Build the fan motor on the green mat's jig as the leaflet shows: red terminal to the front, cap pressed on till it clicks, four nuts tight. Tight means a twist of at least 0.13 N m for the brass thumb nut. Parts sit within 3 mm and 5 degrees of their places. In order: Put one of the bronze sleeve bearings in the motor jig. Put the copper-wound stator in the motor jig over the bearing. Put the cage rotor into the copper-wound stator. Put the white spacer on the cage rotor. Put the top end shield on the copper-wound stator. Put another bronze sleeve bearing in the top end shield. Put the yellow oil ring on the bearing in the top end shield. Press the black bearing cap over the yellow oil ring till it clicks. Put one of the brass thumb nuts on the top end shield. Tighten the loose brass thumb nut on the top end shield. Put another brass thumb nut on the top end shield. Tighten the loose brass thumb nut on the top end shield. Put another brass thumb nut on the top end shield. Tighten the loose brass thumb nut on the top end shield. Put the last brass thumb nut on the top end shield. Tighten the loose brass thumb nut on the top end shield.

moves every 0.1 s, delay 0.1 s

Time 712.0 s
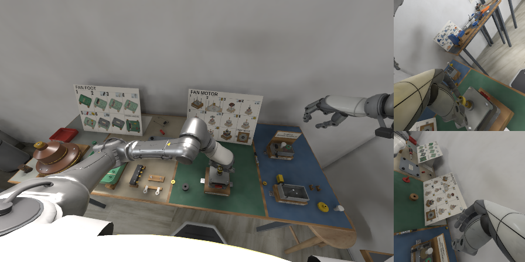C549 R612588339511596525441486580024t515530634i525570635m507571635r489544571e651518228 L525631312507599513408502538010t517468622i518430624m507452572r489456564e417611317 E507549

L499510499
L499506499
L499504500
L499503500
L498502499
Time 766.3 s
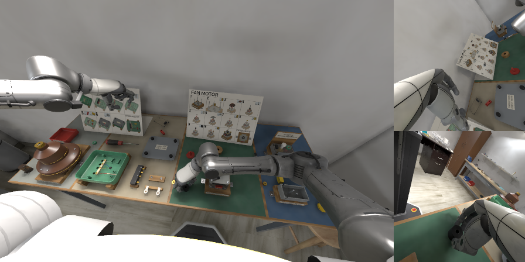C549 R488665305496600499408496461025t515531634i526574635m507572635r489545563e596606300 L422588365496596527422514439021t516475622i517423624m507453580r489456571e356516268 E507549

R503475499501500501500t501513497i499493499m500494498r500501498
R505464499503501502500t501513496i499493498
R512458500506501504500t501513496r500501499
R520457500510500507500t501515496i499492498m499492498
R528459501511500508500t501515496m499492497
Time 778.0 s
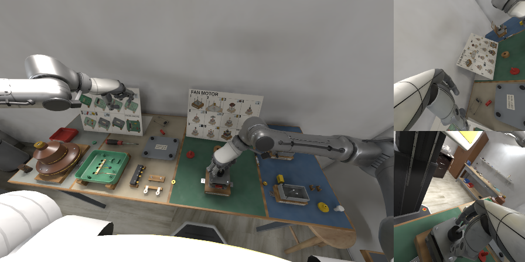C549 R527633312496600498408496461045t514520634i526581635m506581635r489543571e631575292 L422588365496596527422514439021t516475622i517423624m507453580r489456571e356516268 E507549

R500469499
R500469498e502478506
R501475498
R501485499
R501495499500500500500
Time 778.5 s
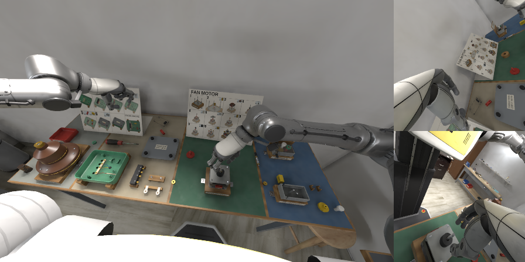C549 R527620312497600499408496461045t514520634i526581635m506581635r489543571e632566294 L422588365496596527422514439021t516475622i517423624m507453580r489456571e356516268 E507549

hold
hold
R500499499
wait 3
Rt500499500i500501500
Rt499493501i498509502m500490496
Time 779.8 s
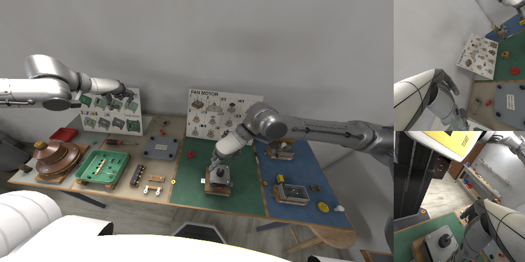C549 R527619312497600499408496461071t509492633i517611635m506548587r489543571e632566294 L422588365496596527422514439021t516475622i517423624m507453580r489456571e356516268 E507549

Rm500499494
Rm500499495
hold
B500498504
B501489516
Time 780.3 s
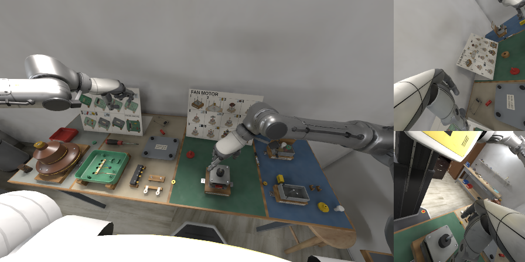C549 R527619312497600499408496461073t509489633i517612634m507547580r489543571e632566294 L422588365496596527422514439021t516475622i517423624m507453580r489456571e356516268 E507549

B502477533
B504465549
B505458560
B506454565
B505455563
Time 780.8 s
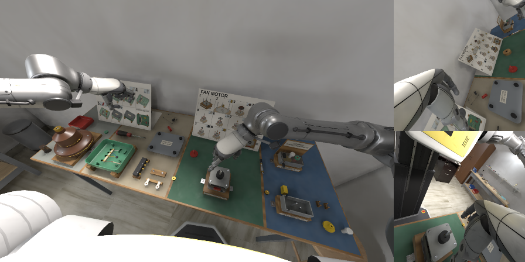C549 R527619312496600499408496461073t509489633i517612634m507547580r489543571e632566294 L423587365496596527422514439021t516475622i517423624m507453580r489456571e355516269 E507549

B504461556
B503471543
B502483525
hold
hold
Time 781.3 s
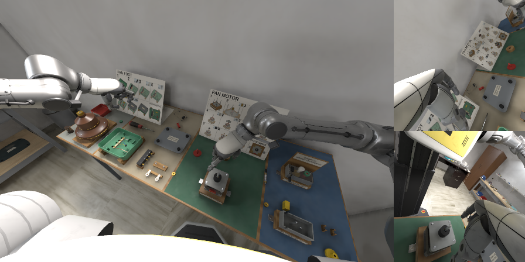C549 R526619312496600499408496461073t509489633i517612634m507547580r489543571e631566294 L422587365496596527422514439021t516475622i517423624m507453580r489456571e355516268 E507549

hold
hold
hold
hold
hold
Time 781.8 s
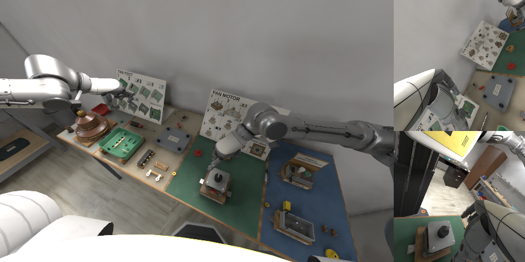C549 R527619312497600499408496461073t509489633i517612634m507547580r489543571e632566294 L422587365496596527422514439021t516475622i517423624m507453580r489456571e355516268 E507549

hold
hold
hold
hold
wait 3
R501489499500501500500t501505501i500494501
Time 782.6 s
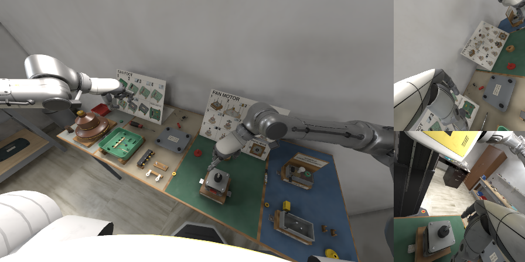C549 R527619312497600499408496461073t509489633i517612634m507547580r489543571e632566294 L422588365496596527422514439021t516475622i517423624m507453580r489456571e356516268 E507549

R501476498501503500500t501508501i499490501
R501463498502504500500t502510501i500489501
R501455498503505500500t502510500i500490500
R501447498504506500500t502510499i500490497
R503444499505507501500t502510495i500489493
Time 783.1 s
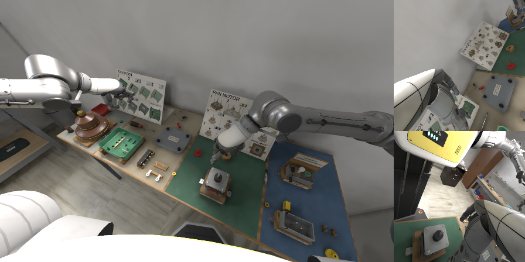C549 R527603312497600503406498467052t511503634i517597635m507547580r489543571e634554293 L422588365496596527422514439021t516475622i517423624m507453580r489456571e356516268 E507549

R510444503506507502500t503510493i500490491
R518447507507506502500t502510490i500491491
R530457513507506501500t502510493i500491495e520468470
R541468518508507501500t502510496i501491498e522477462
R548482522509507500500t501508499i500496500e523488458
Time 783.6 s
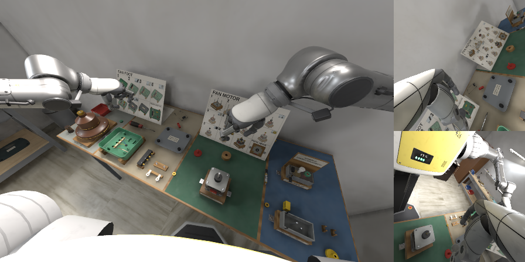C549 R536577317496599515402499478027t515520623i517579623m507547580r489543571e643538280 L422588365496596527422514439021t516475622i517423624m507453580r489456571e356516268 E507549

R552492524509507499500i501496500e520492458
R553498525509507498500t500503500i500498500
R552500525508507498500t499495501i501496499
R551500525506507497500t500506498i502489497m500500497r500501498
R551500526504507497500t500502499i500499500m500501500r500500501
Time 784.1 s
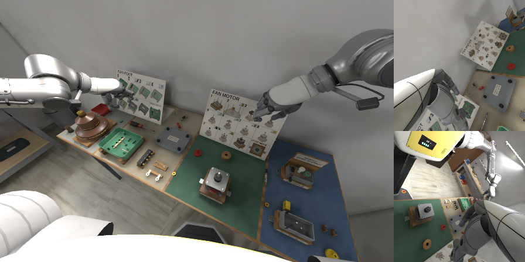C549 R562574330499595531400502491019t515524623i518573623m507547580r489543571e651534260 L422587365496596527422514439021t516475622i517423624m507453580r489456571e355516268 E507549

R552500527503507497500t501510498i500496499m500500499r500500499
R552500527502507497500t500500501i499506502m500500502r500500501
R552500526501507497500
R551500526500508497500e501499497
R552500526500508498500t500498500
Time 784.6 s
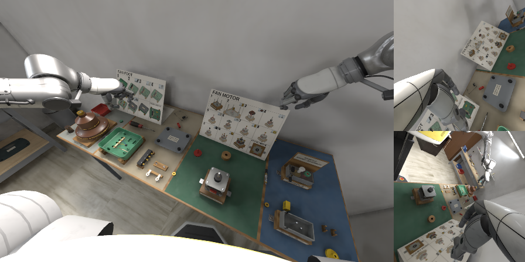C549 R589573345507594533400506503015t516529622i518573624m507547580r489544571e652534254 L422587365496596527422514439021t516475622i517423624m507453580r489456571e355516268 E507549

R552500526501507498500
R551501526501507498500
R551502527501507498500
R551505527501507498500
R549511525500507498500
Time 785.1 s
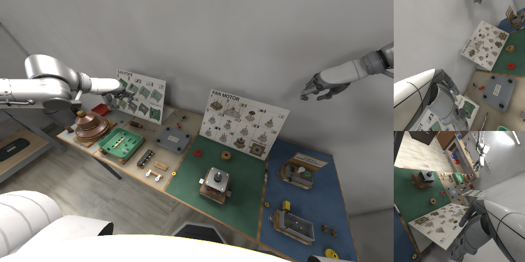C549 R616574359512594533402508516016t516528622i518574624m507547580r489544571e652537258 L422587365496596527422514439021t516475622i517423624m507453580r489456571e355516268 E507549

R542524522499507500500e496512517
R535537519498507501500
R524548513496507502500
R514555507496507503500
R505558503496507504500
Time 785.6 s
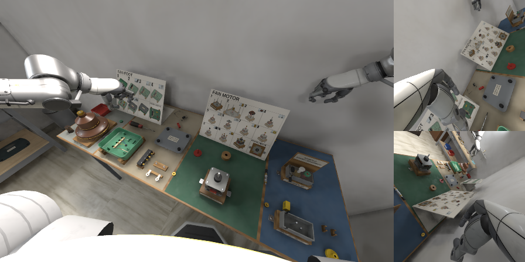C549 R634591368513595527404506527017t516528622i518574624m507547580r489544571e650546265 L422587365496596527422514439021t516475622i517423624m507453580r489456571e355516268 E507549

R501559501496506504500e497525507
R499560500497506503500e496526508
R499559499497507503500e496526506 Le501498503
R499558499498507503500
R499559499499506502500
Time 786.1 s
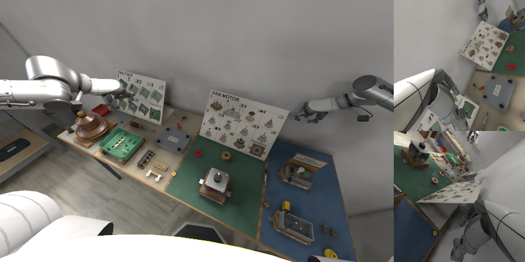C549 R635622369509598519408501538017t516528622i518574624m507547580r489544571e649559267 L422588365496596527422514439021t516475622i517423624m507453580r489456571e355517268 E507549

R499558499500506501500
R499557498500507501500
R499548498500506501500e492525505
R499538498501504500500e493519505
R499526499501503500500
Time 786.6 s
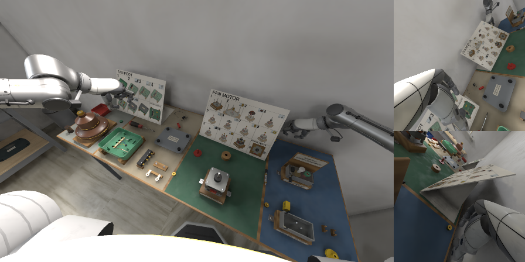C549 R635650369508598517412499548017t516528622i518574624m507547580r489544571e645573269 L422587365496596527422514439021t516475622i517423624m507453580r489456571e355516268 E507549

R499515499
R499506499
R500501499501500499500
hold
hold
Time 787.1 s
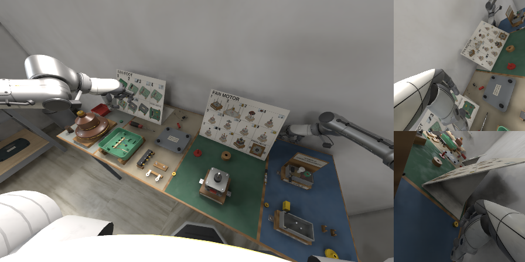C549 R635656369509598518413499550017t516528622i518574624m507547580r489544571e645575269 L422588365496596527422514439021t516475622i517423624m507453580r489456571e355516268 E507549

hold
hold
hold
R499499499
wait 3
R495501504t500502499i500498499
R490505509t500505499i500495498m500500498r500500499
R485508513t500501500i500499500m500501500r500499500
R482510515t500504499i500496499m500500499r500500499
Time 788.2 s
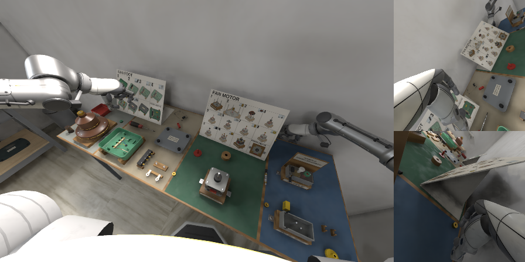C549 R633658372509598518413499550012t516530622i518571623m507547579r489544571e642577273 L422588365496596527422514439021t516475622i517423624m507453580r489456571e355516268 E507549

R482512516t500499501i500501501m500500501r500500501
R483513514
R489515509
R495515503t500499500
R499513499
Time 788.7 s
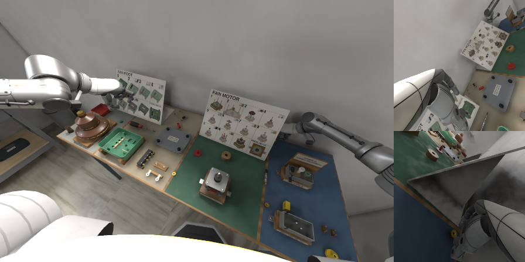C549 R625665378509598518413499550013t516530622i518572624m507547580r489543572e636583279 L422588365496596527422514439021t515475622i517423624m507453580r489456571e355516268 E507549

R501508499
R500503499
hold
hold
hold
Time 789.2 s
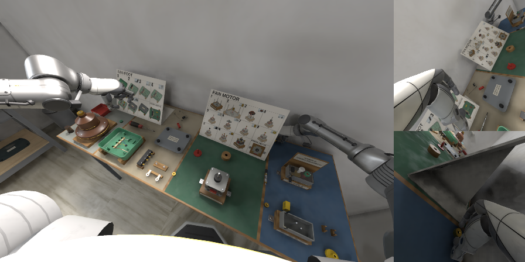C549 R625668378509598518413499550014t516529622i518572624m507547580r489543572e635585280 L422588365496596527422514439021t516475622i517423624m507453580r489456571e355516268 E507549

hold
Rt500504500i500496500
Rt501505500i500495500
Rt501505500i501495500
Rt501505500i501495500
Rt501505500i501495500
Rt500502499i500498499
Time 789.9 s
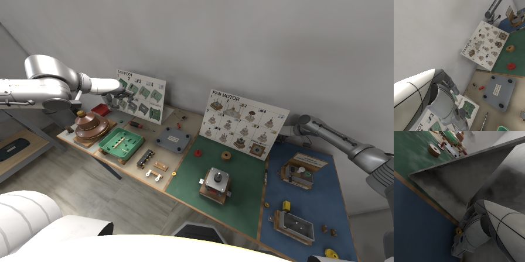C549 R625668378509598518413499550006t517535623i519567624m507547580r489543572e635585280 L422588365496596527422514439021t516475622i517423624m507453580r489456571e355516268 E507549

Rt500504498i500496497m500500498r500500497
Rt500505498i500495497m500500496
Rr500500497
Rt500505499m500500497r500500497
Rt500505499m500500497r500500497
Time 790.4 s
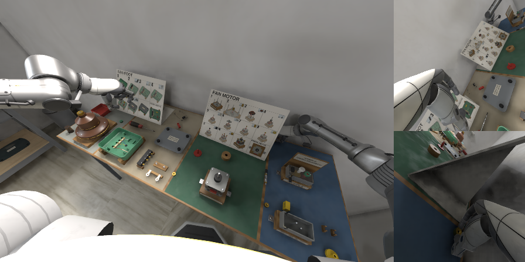C549 R625668378509598518413499550005t517535622i518566623m507547576r489543568e635585280 L422588365496596527422514439021t516475622i517423624m507453580r489456571e355516268 E507549

Rt500505499m500500497r500500497
Rm500500497r500501497
R500494498t500505498m500500497r500501497
R502484497e506489499
R509476492t500505498m500501498r500501498e512482493
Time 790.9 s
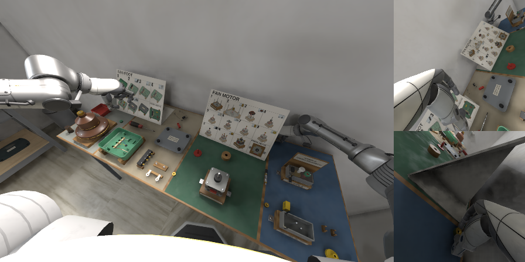C549 R625667378509598518413499550005t517536622i518566623m507547571r489544563e637583279 L422588365496596527422514439021t516475622i517423624m507453580r489456571e355516268 E507549

R520472482
R524467477500500501500
R519458481
R511450489
R504444495
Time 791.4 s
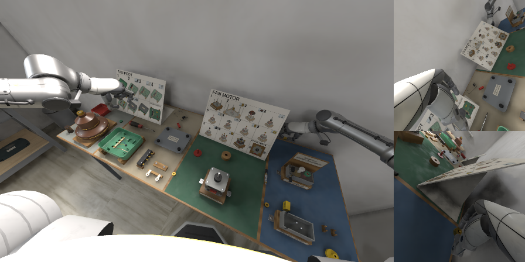C549 R634649371509598519413498550005t517536622i518566623m507548570r489545562e646570268 L422587365496596527422514439021t516475622i517423624m507453580r489456571e355516268 E507549

R500442499e508468496
R500441500
R500441500
R500441499
R500441499
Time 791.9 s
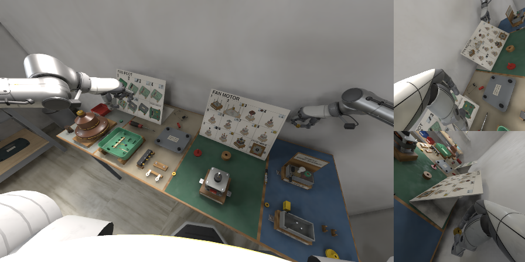C549 R635620370509598518413498550005t517536622i518566623m507548570r489545562e650555265 L422587365496596527422514439021t516475622i517423624m507453580r489456571e355516268 E507549

R500441499
R499441499e499474502
R500442499
R495444498
R485449496501499500500
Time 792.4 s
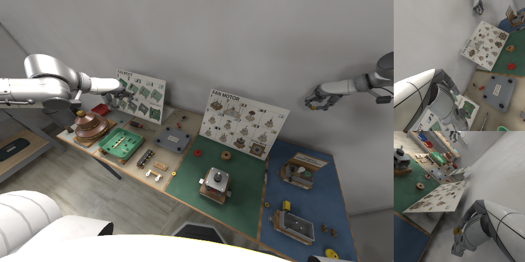C549 R635590370509598518413498550005t517536622i518566623m507548570r489545562e650542264 L422587365496596527422514439021t516475622i517423624m507453580r489456571e355516268 E507549

R471465493502498499500
R458489489504497498500
R449509487506497498500t500505499
R446517487507497499500e504502488
R446519487507497500500t500505499e503504491
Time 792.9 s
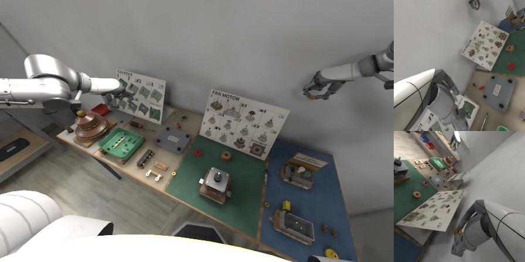C549 R616581366511596525411498546005t517536622i518566623m507548570r489545562e652539259 L422587365496596527422514439021t516475622i517423624m507453580r489456571e355516268 E507549

R447520487507496501500t500505499e502506495
R447520487506496502500t500505498
R447518487504497503500t500505498
R446519487501497504500t500505498
R447518488501496504500t500505499
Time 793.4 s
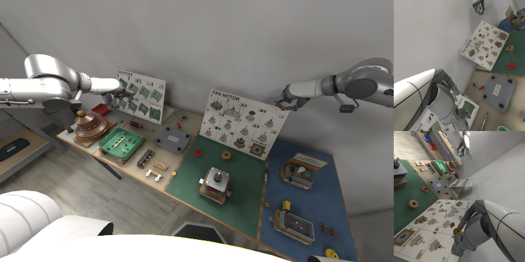C549 R588591360508594534409492541005t517536622i518566623m507548570r489545562e652544260 L422587365496596527422514439021t516475622i517423624m507453580r489456571e355516268 E507549

R448519488501496504500t500505499
R448519488500496504500t499505499
R447518488498497503500t500505498
R447518488496497501500t500505498
R447517489494497500500t499505498
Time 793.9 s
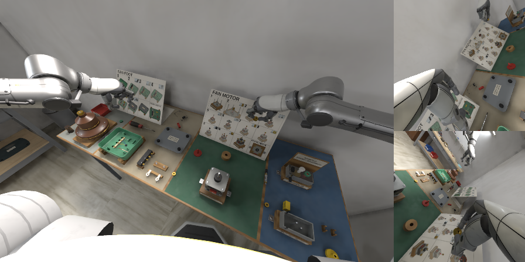C549 R560601355501595533407488536005t517536622i518566623m507548570r489545562e647558273 L422587365496596527422514439021t516475622i517423624m507453580r489456571e355516268 E507549

R447517490493497499500t499505499
R446517489493498497500t499505499
R446517489494498497500t499505499e466519542
R451515489495498497500t499505498e468516536
R461513491497498498500t499505498e471517527
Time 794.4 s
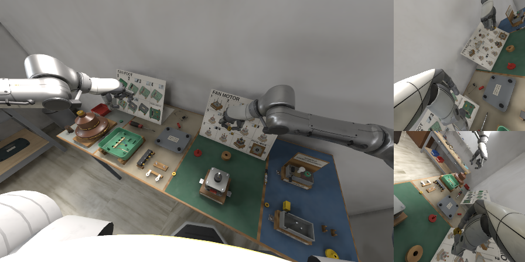C549 R532611349503598521406496533005t517536622i518566623m507548570r489545562e631569293 L422587365496596527422514439021t516475622i517423624m507453580r489456571e356516268 E507549

R472509493t499505498e478515518
R482506494500499500500t499505499
R491503496t499505499
Rt499505499
Rt499505498i501495499
